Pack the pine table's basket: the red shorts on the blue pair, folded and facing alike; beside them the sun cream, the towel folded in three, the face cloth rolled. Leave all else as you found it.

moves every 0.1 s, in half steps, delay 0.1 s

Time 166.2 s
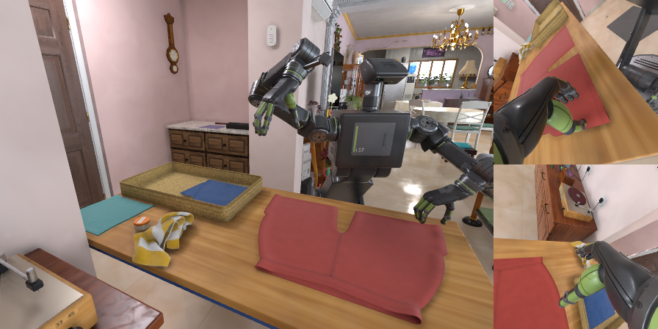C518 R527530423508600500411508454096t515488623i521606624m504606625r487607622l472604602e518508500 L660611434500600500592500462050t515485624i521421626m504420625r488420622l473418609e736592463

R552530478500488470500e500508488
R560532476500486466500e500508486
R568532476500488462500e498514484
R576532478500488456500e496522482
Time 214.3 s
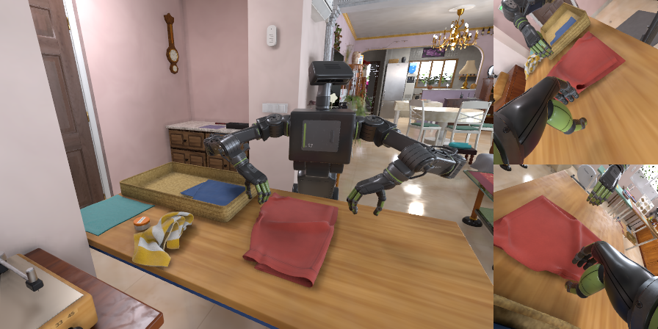C518 R511601461500600501589500454041t515519624i521574625m504575625r487574622l472577609e464568538 L599598429500600500589500454046t515484624i521423625m504423625r488423621l472421609e679568455

R524498484500490500500 L534498510500490500500 B502503477
R524496484500492500500 L534498510500490500500 B503503477
R524498484500492500500 L532498510500492500500 B503503478
R522500484500492500500 L530498508500492500500e534488518 B502503479
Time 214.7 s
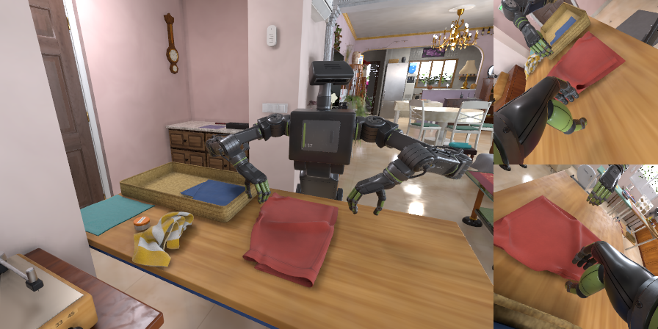C518 R511601461500600500588500453041t515519624i521574625m504575625r487574622l472577609e467570539 L599598429500600500589500454046t515484624i521423625m504423625r488423621l472421609e681567451

R520498486500492500500 L528498510500492500500 B502502481
R518496488500492500500 L526496510500494500500 B502502482
R516498488500494500500 L524498508500494500500 B502502483
R516498488498494500500 L522498508500494500500 B502502485
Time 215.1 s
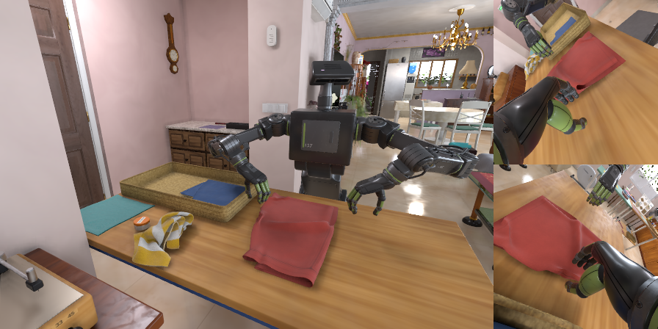C518 R511601461500600501589500453041t515519624i521574625m504575625r487574622l472577609e469571539 L599598429500600500588500453046t515484624i521423625m504423625r488423621l472421609e683565448

R514498490 L520498506 B501502487
R512498494500496500500 L516498506500496500500 B501502488
R510498496500496500500 L514498506500496500500 B501501490
R508498496 L510498504500496500500 B501501493
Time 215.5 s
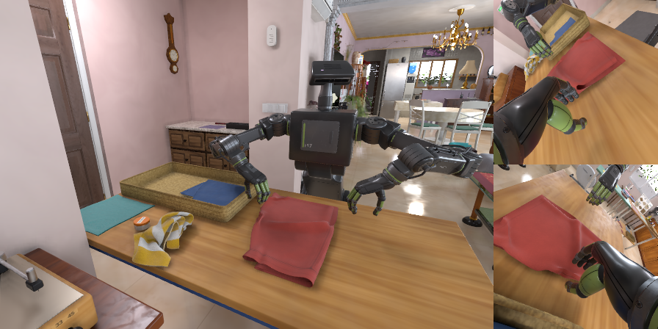C518 R511601461500600500588500453041t515519624i521574625m504575625r487574622l472577609e470572540 L599598429500600500588500453046t515484624i521423625m504423625r488423621l472421609e684564447

R504498498500498500500 L506498504 B501501495
R502498500 L504498504
R502498500
hold
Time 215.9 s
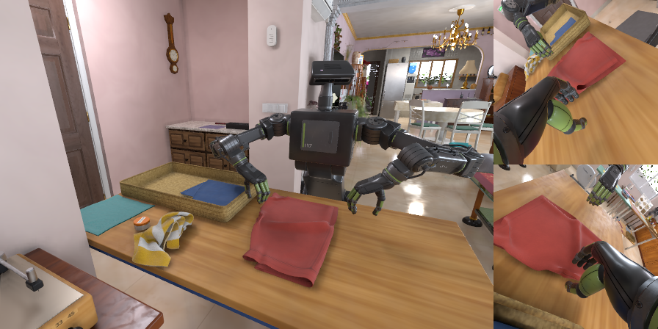C518 R511601461500600500588500453041t515519624i521574625m504575625r487574622l472577609e471572540 L598598429500600500588500453046t515484624i521423625m504423625r488423621l472421609e684564446

hold
R506502502t500498500i500502500m500502500r500503500l500502500 L478504506t500502500i500498500m500498500r500497500l500497500
R510508502t500491500i500509500m500509500r500509500l500509500 L458512508
R512512504 L448516510
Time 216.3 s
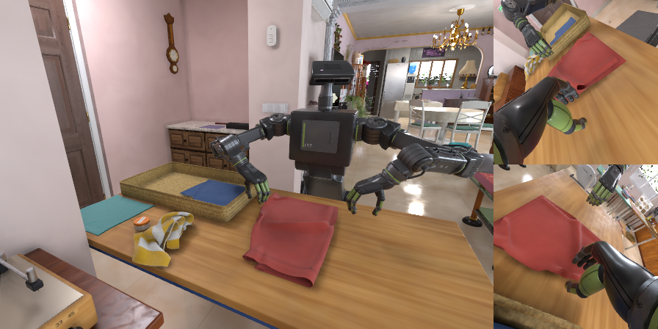C518 R511601461500600500588500453041t515519624i521575625m504575625r487575622l472577609e471572539 L597599429500600500588500453046t515484624i521422625m504423625r488423621l472420609e683564445

R510510504t500494500 L448514510
R512508504 L450514512
R514510504 L452514510
R514510504500498500500 L450514510500498500500
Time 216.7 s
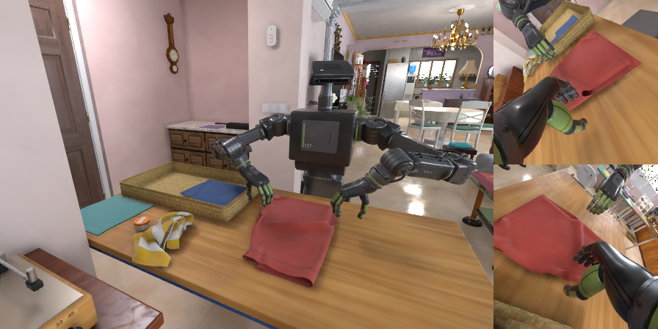C518 R514604461500600500588500453058t515511624i521583625m504583625r487583622l472586609e471573540 L586602431500600500588500453050t515485624i521421625m504421625r488420621l472418609e674568441

R512510502 L450514510
R512510502 L450514510
R510508502 L454514510
R508504502 L472506508
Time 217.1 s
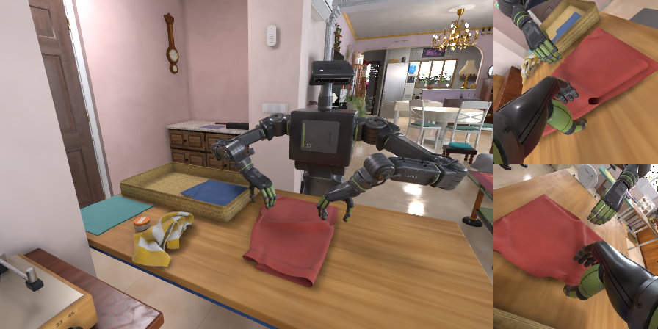C518 R516607462500600500589500454058t515511624i521583625m504583625r487583622l472586609e472575539 L575606433500600501589500454050t515485624i521421625m504421625r488420621l472418609e665572438

L492500504
hold
hold
hold
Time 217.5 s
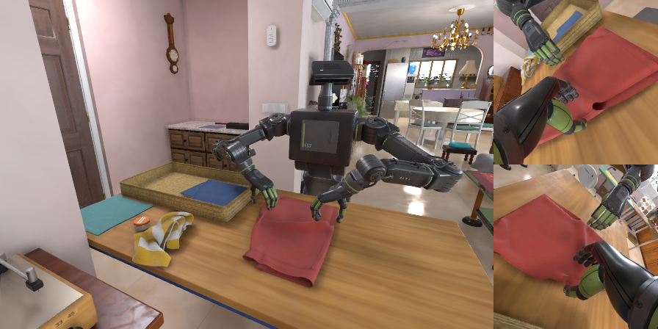C518 R517607462500600500589500454058t515511624i521583625m504583625r487583622l472586609e472575539 L571607434500600500589500454050t515485624i521421625m504421625r488420621l472418609e662573438

hold
R498498502
hold
R498498502
hold
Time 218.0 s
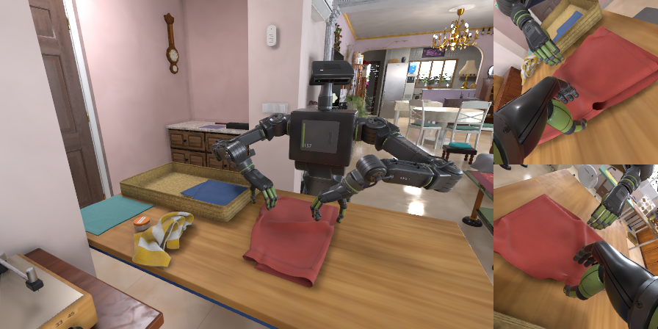C518 R517607462500600500589500454058t515511624i521583625m504583625r487583622l472586609e472575539 L571607434500600500589500454050t515485624i521421625m504421625r488420621l472418609e662573438

hold
hold
R502508502498500498500 L500508500500500502500
R502518502496500494500 L502518500500500506500
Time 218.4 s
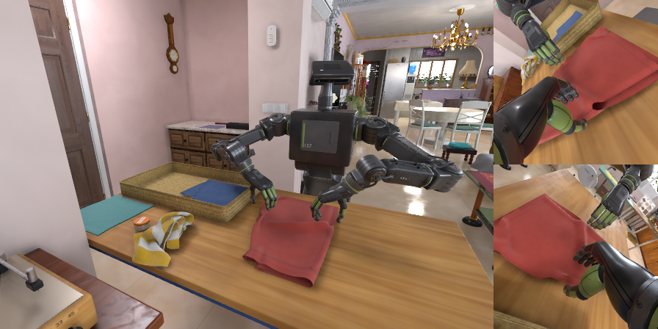C518 R517607462500600500589500454058t515511624i521583625m504583625r487583622l472586609e472575540 L571607434500600500589500454050t515485624i521421625m504421625r488420621l472418609e662573438

R502522502496500494500 L504522500502500506500
R502520502496500494500 L502520500504500506500
R502522502496500494500 L502520500502500506500
R502520502496500494500 L502520502502500506500
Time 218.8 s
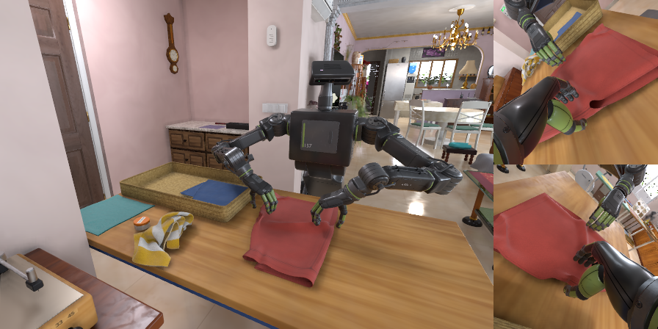C518 R517613462505600497589494454058t515511624i521583625m504584625r487583622l472586609e473578542 L571612434495600502589505454050t515485624i521421625m504421625r488420621l472418609e664575439

R502510502 L502512502
hold
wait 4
L498496502
hold
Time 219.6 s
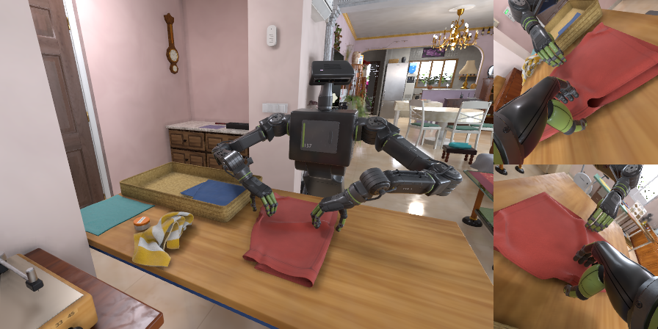C518 R518615462507600496588492454058t515511624i521583625m504584625r487583622l472586609e473580543 L571615434493600503588507454050t515485624i521421625m504421625r488420621l472418609e665577440

L500498502
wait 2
R500500502 L502500502
R500504502 L502504502
R500508502 L500506502e502498500
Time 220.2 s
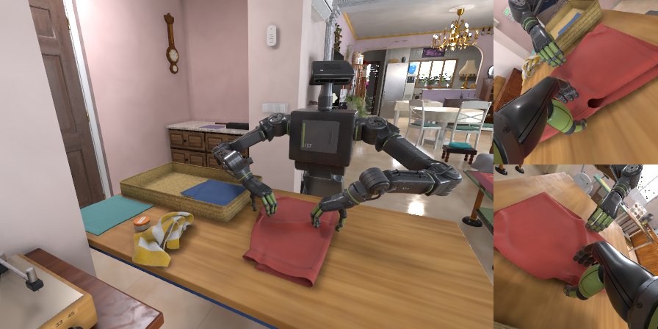C518 R518615462507600496588492454058t515511624i521583625m504584625r487583622l472586609e473580543 L571615434493600503588507454050t515485624i521421625m504421625r488420621l472418609e665577440

R502508500 L500508502500500502500e502498500
R502506500 L502506500
R502506502 L502508502
R500506502 L500508502
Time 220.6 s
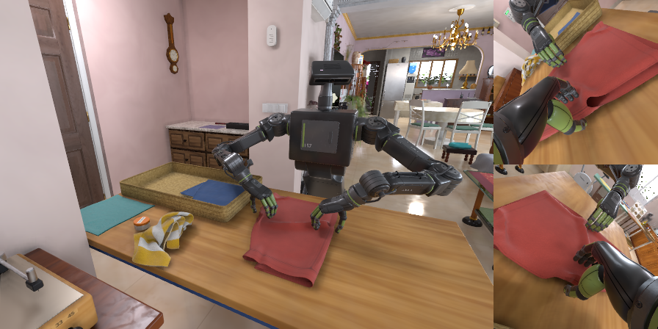C518 R518617462507600496588492454058t515511624i521583625m504583625r487583622l472586609e473581544 L571617434493600503588508454050t515485624i521421625m504421625r488420621l472418609e665577440

R500508502 L500508502
R500508502 L502506502
R502506502 L502506502
R502506500 L502508502
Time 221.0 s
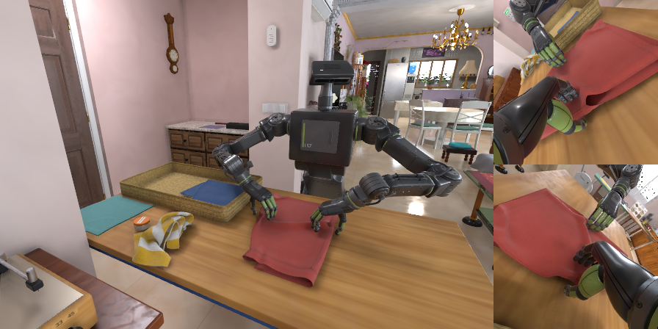C518 R518619462507600496588492454058t515511624i521583625m504584625r487583622l472586609e474581544 L571619434493600503588508454050t515485624i521421625m504421625r488420621l472418609e665578441

R502508500 L502508502
R500498502 L500498502
hold
hold
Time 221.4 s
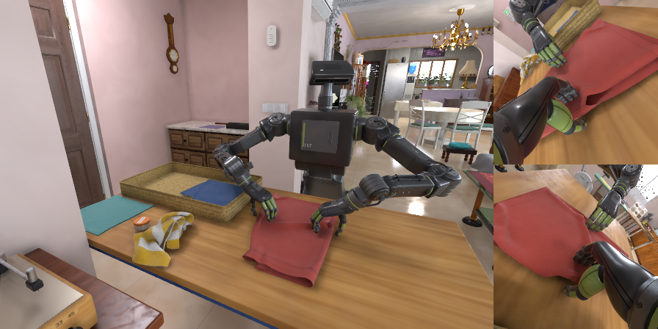C518 R518620462507600496588492454058t515510624i521583625m504583625r487583622l472586609e474582544 L571619434493600503588508454050t515485624i521421625m504421625r488420621l472418609e665578441

hold
L502498502
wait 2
L500500502m500499500
R502502502 L500502502
R502504502 L500506502
R502506500
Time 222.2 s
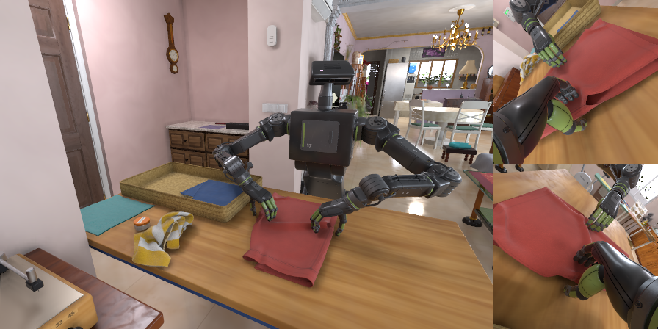C518 R518620462507600496588492454058t515510624i521583625m504584625r487583622l472586609e474582544 L571619434493600503588508454050t515486624i521421625m504421625r488420621l472418609e665578441

L500506502502500500500t499500500
hold
R500506502
L502504502
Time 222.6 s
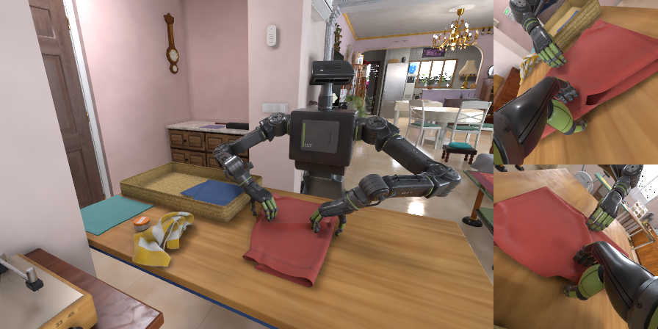C518 R518620462506600496588493454058t515510624i521583625m504583625r487583622l472586609e474582544 L571620434493600503588508454050t515486624i521421625m504420625r488420621l472418609e665578441

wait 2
Rt499506500i500496500m500496500r500496500l500496500 Lt500496500i500503500m500503500r500503500l500503500
R502506502t499507500i500495500m500495500r500495500l500494500 L498504502t500495500i500505500m500505500r500505500l500504500
R506506500i500495500m500495500r500495500 L496504504m500505500l500504500
R508504498t500506500i500495500m500495500r500495500l500495500 L496504504i500504500m500505500r500505500l500504500
R508504498i500495500m500495500r500495500l500494500 L496504504t500495500i500504500m500505500r500505500l500504500
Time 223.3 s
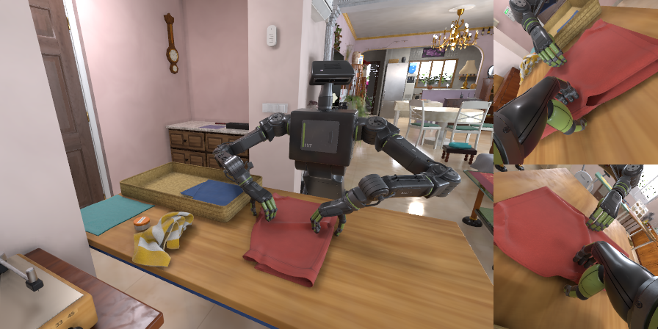C518 R518620461506600496588493454053t515511624i521579625m504580625r487579622l472580609e474582543 L570619434493600504588508454046t515485624i521425625m504424625r488424621l472422609e665578441

R508504498t500505500i500495500m500495500r500495500 L496504504500500502500i500504500m500505500r500505500l500504500
R508504498t500501500i500495500m500495500r500495500l500495500 L494504506t500501500i500504500m500505500r500505500l500505500
R506504500500500496500t501500500i500495500m500495500r500495500l500495500 L494504506502500502500t500501500i500504500m500505500r500505500l500505500
R506504500t501500500i500495500m500495500r500495500l500495500 Li500504500m500505500r500505500l500505500
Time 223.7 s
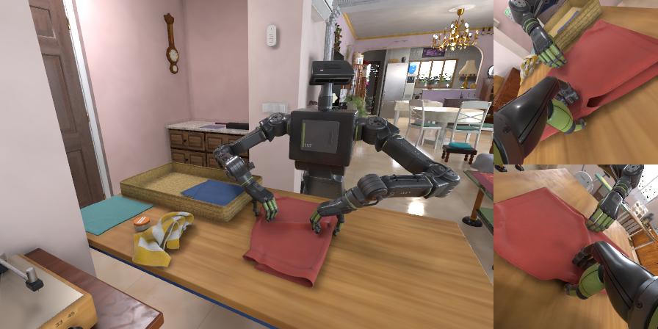C518 R519620461506600496588493454045t515513624i521573625m504574625r487573622l472574609e474582542 L569619434492600503588508454040t515484624i521429625m504429625r488430621l472427609e664579441

R506506500498500498500t500501500i500495500m500495500r500495500l500495500 L496504504502500502500i500504500m500505500r500505500l500505500
R508506500498500498500i500495500m500495500r500495500l500495500 L494506506i500504500m500505500r500505500l500505500
R508506500t500503500i500495500m500495500r500495500l500495500 L494506506502500504500i500504500m500506500r500505500l500506500
R508504498i500494500m500495500r500495500l500495500 L496504506i500504500m500506500r500505500l500506500
